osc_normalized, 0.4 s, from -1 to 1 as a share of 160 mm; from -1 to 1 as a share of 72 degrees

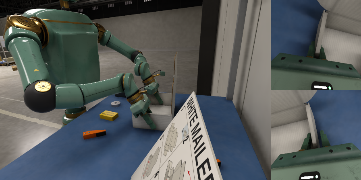R 532 -127 29, 53 3 -85, 7 -100 0, 30. L 512 119 26, 48 3 -88, 7 -100 0, 9. Base. Camera 677 -672 377, -35 88 -33, 93 35 -6

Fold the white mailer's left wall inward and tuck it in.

[0.000, 0.000, 0.000, 0.000, 0.000, 0.000, 0.46, 0.001, 0.002, -0.028, 0.005, -0.034, 0.000, 0.84, 0.000, 0.000, 0.000]
